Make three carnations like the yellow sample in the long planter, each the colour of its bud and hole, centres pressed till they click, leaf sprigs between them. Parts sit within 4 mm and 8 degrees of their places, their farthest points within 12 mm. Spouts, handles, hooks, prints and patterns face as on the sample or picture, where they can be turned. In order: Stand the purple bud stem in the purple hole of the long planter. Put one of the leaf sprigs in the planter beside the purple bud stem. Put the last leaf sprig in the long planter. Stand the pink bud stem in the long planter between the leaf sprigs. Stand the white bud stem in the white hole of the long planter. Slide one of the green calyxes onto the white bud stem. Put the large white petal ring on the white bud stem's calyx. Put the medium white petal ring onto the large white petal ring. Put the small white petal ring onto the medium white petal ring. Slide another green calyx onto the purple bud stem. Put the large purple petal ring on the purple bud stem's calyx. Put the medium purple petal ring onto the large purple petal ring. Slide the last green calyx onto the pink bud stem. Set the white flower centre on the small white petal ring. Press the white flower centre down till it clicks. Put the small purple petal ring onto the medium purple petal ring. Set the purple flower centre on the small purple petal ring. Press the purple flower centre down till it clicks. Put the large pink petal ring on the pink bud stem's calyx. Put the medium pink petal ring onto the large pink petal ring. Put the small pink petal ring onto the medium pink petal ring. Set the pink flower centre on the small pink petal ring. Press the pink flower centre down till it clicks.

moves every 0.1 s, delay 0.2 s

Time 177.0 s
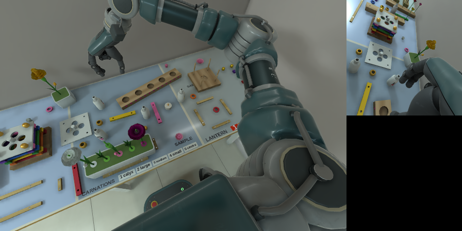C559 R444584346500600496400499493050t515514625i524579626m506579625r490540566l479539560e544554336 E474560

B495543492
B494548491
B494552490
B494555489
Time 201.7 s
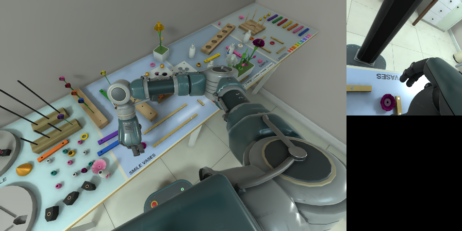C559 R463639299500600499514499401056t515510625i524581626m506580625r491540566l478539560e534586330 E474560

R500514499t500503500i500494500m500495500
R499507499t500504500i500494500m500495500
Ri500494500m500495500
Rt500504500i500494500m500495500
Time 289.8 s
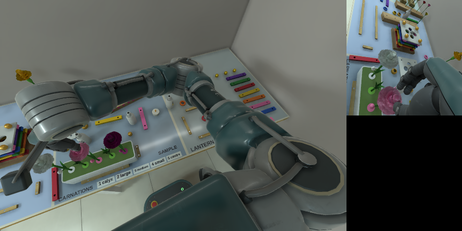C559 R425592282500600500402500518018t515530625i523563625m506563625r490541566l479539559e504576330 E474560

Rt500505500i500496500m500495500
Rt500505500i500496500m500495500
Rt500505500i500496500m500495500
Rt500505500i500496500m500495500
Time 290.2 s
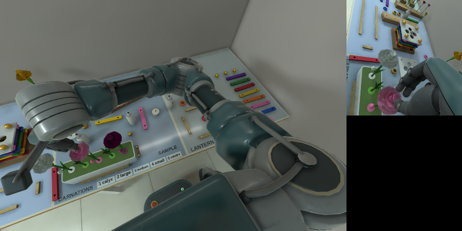C559 R425592282500600500402500518007t515536625i524559625m506557625r490541566l479539560e505576330 E474560

Rt500505500i500495500m500495500
Rt500504500i500495500
Ri500495500
Rt501511496i499496498m500495497r500500499l500500499
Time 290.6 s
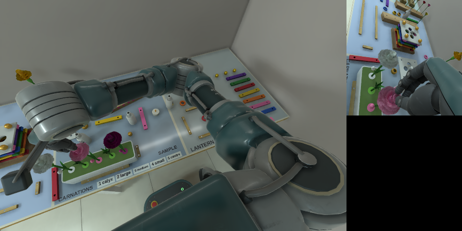C559 R425592282500600500402500518000t515541625i524554625m506552626r490541566l479539560e505576330 E474560

R499501499t503525488i497490495m499488493r500500497l500500498
Rt503529486i497488494m499487492l501500497
R500502499t502521491i498491496m498490495r499500497l501501497
R500504498t501511496i499495498m499494497r499500497
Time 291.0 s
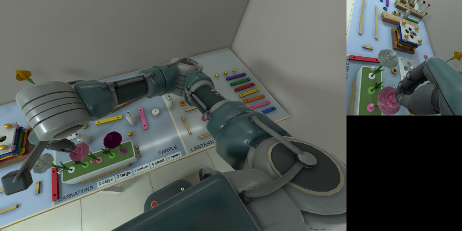C559 R425593282500600500402500518000t515547623i524552625m505549624r491541563l479539557e505576330 E474560

R500506498t500499500i499499500m502502501r500500497l501500498
R500508498i499499500r500500497l500500498
R500511499t499506497i498495498m500498499l500500498
R500513499r500501499l500501499
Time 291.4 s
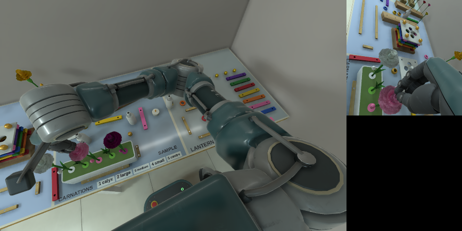C559 R425594282500600500402500518000t517547623i525555626m506548624r490541561l479539555e505577330 E474560

R500514499500500499500t499507497i498492497r500501500l500501500
R499512499t500507498i498490497m500495498r500501501l500500501
R499504499t500508498
R500496499t500509497i497489496
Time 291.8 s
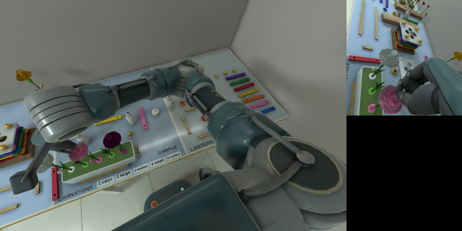C559 R424594282498600500402498518000t516549622i525556626m506549624r490541560l479540554e505578330 E474560

R500495499t500511495m500495497
Rt500508496i497492497m500497498
Rt500510496m500496498
Rt500513494i497490496m499495497
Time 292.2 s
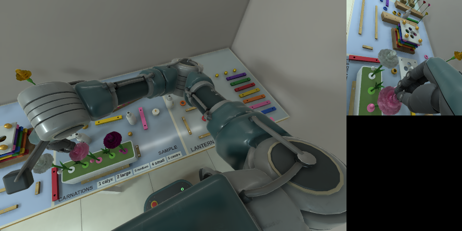C559 R425593282500600500402500518000t517548623i524554626m506547624r490542561l478540555e505577330 E474560

hold
R499498499t500506497i499494497m500500499r500499501l501500501
R499496499t499491501i500504499m501510501r500500502l500500502
R500496498t499481502i501510500m501516502r500501503
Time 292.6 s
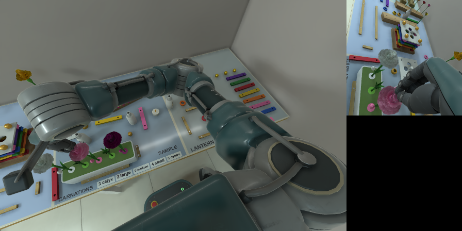C559 R425592282500600500402500518000t516549622i524555626m506548624r490541561l479540555e505576330 E474560

Rt498479502i501510500m500517502r500501503l500500502
Rt499485501i500507500m500511501r500500502l500500502
Rt500494500m500504500
Rr500499501l500500501
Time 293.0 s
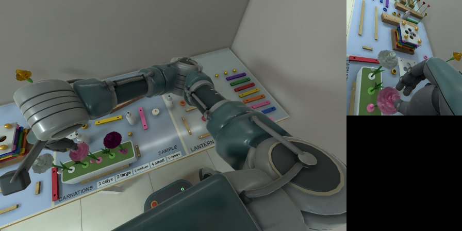C559 R425591282500600500402500518020t515530624i525565625m506565625r490542564l478540558e504576330 E474560

Rl501500501
Rr500499501
Rr500499501
Rl500499501
hold
R499502499
R498509500
R497515501
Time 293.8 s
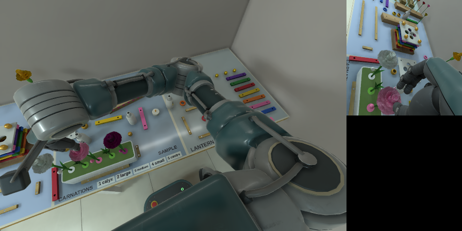C559 R425592282500600500402500518022t515528624i524565625m506565625r490540566l479539560e504576330 E474560

R498512500
hold
hold
hold
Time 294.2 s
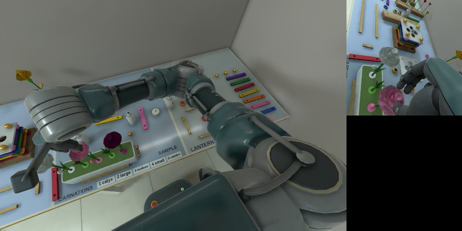C559 R424596283500600500402500518022t515528624i524565625m506565625r490540566l479539560e506579329 E474560

R499501497t500504500i500495500m500495500
R498502496
R499501497t500504500i500495500m500495500
Rt500504500i500495500m500495500
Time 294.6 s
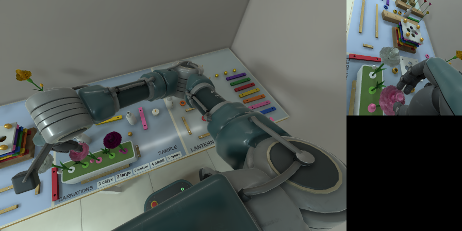C559 R424597282500600500402500518015t515531624i524561625m506561625r490540566l479539560e505579329 E474560

Rt500501500i499499500m500499500
R500499499t500504499i499499499m500499499r500500498l500501498
R499497499r500500497l501500497
R499495498t500506499i500497500m500497499
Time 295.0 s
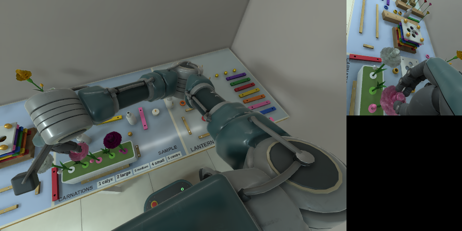C559 R424596282500600500402500518014t515531625i524560625m506560626r490540566l479539559e505579329 E474560

R500496498i500496500m500496499r500500497l500500498
Rr500501498l500501498
R500499499
hold
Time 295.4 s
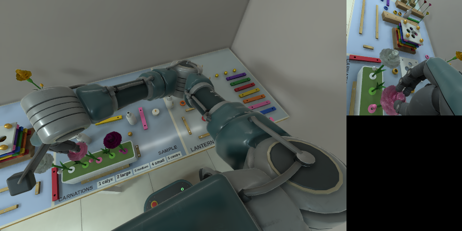C559 R424595282500600500402500518013t515532625i524559626m506560625r490540562l479539556e505578329 E474560

hold
R499500499500506500500
R499501499500512500500
R500501499500514500500
R500501499500513500500e493491501
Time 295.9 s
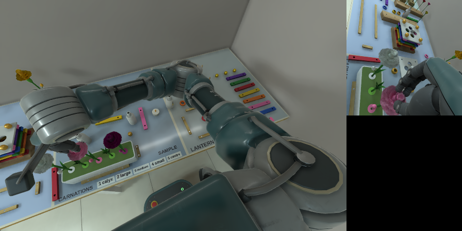C559 R424595282500600500403500524013t515532625i524559626m506560625r491541561l479540555e503578328 E474560

R499502499501508500500e497488504
R499502499e500489504
R500502499e502494503
hold
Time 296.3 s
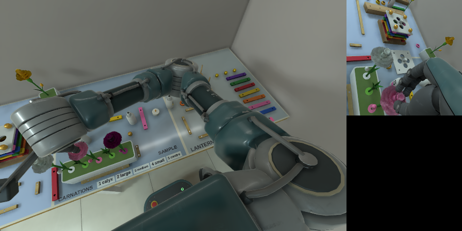C559 R424596282500600500408500538013t515532625i524559626m506560625r491541561l479540555e501574329 E474560

R500500499500500500500
hold
Rt500504499i500499499m500498499r500500499
R500501499t500501500i500499500m500499500r500500499
R500502499t500499500i500501500m500501500r500500501
R500501498t500498500i500501500m500501500r500500501
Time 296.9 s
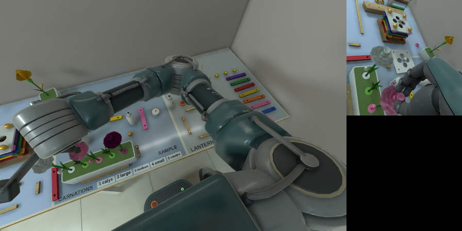C559 R424596282500600500408500538013t515532625i524559626m507560626r491541561l479540555e502574330 E474560

R500499498t500498500i500502500m500502500
R500497498t500497500i500503500m500503500
R499493499t500495500i500507500m500506500l500500501
R499485499t500491500i500511500m500510500r500500502l500500502e497483504
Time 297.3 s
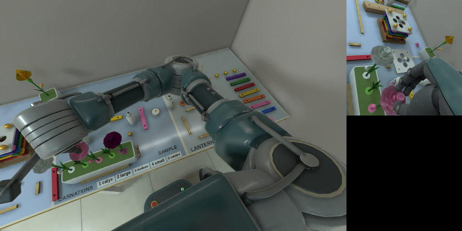C559 R424596282500600500408500538017t515530625i524561626m507562626r491541562l479540555e501574330 E474560

R499475501t500487500i499515500m500514500e497470507
R496464509i499513500m500513500l500500502e501458510
R493458519t500493499r499500502e506455510
R491464525l500500501e508469507
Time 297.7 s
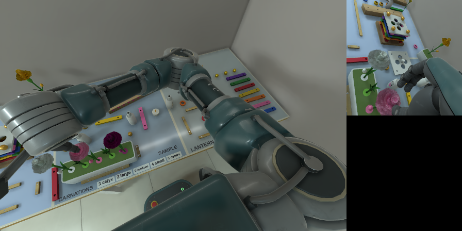C559 R423586284500600500408500538044t515517625i524576626m507576626r491541564l479540557e501562332 E474560

R490475524r500500502l500500501e507484504
R493487515
Rl500499501
hold
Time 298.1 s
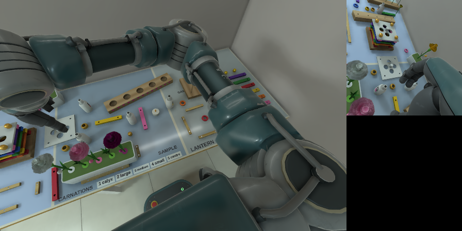C559 R420574294500600500407500538050t515515624i523580626m507580626r490541566l478540559e503553334 E474560

R500500498
hold
hold
Rl501500500
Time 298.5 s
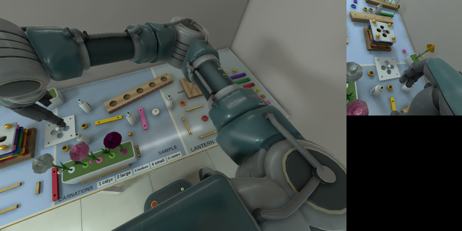C559 R420574294500600500407500538050t515514624i523580626m507580626r490541566l478539559e503553334 E474560

hold
hold
hold
hold
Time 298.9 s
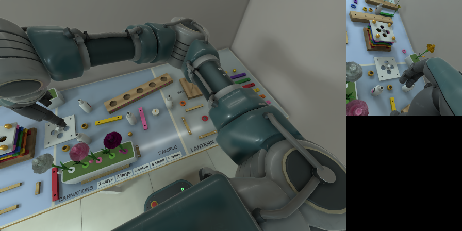C559 R420574294500600500407500538050t515514624i523580626m507580626r490541566l479539559e503553334 E474560

hold
hold
hold
hold
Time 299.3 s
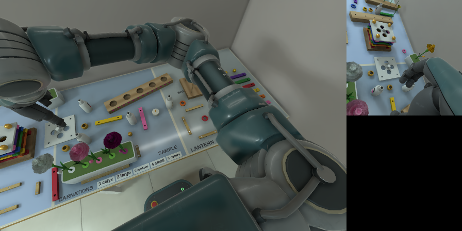C559 R420574294500600500407500538050t515514624i523580626m507580626r490541566l479539559e503553334 E474560

done
